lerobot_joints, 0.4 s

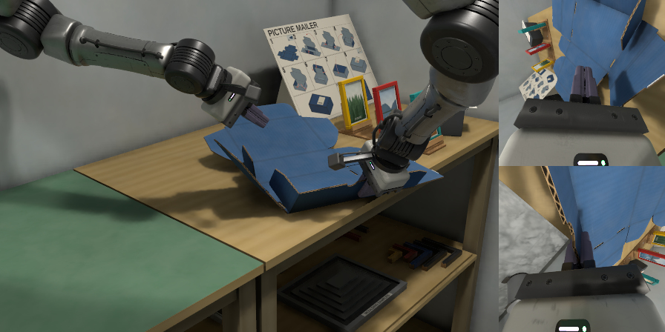R joints 11 49 -52 75 -101 20 50, 423 -368 33, 45 36 -82, 63 52 58, 3. L joints 41 8 -97 94 -2 -51 -27, 376 -160 177, 50 -56 -66, -45 48 -76, 0. Torso joints 636. Base. Camera -616 -434 488, 89 26 -37, 28 -96 -2
{"right_j1.pos": 11.0, "right_j2.pos": 49.1, "right_j3.pos": -51.6, "right_j4.pos": 75.1, "right_j5.pos": -101.3, "right_j6.pos": 20.2, "right_j7.pos": 49.6, "right_grip.pos": 3, "left_j1.pos": 41.0, "left_j2.pos": 8.3, "left_j3.pos": -97.1, "left_j4.pos": 94.0, "left_j5.pos": -2.5, "left_j6.pos": -51.4, "left_j7.pos": -26.6, "left_grip.pos": 0, "t1.pos": 635.6, "forward.pos": 0.0, "left.pos": 0.0, "turn_left.pos": 0.0}

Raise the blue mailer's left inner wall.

{"right_j1.pos": -8.6, "right_j2.pos": 40.7, "right_j3.pos": -29.1, "right_j4.pos": 77.8, "right_j5.pos": -71.4, "right_j6.pos": 12.9, "right_j7.pos": 8.8, "right_grip.pos": 0, "left_j1.pos": 40.4, "left_j2.pos": 11.3, "left_j3.pos": -97.5, "left_j4.pos": 99.0, "left_j5.pos": -0.5, "left_j6.pos": -56.4, "left_j7.pos": -26.9, "left_grip.pos": 5, "t1.pos": 635.6, "forward.pos": 0.2, "left.pos": -0.1, "turn_left.pos": 0.0}
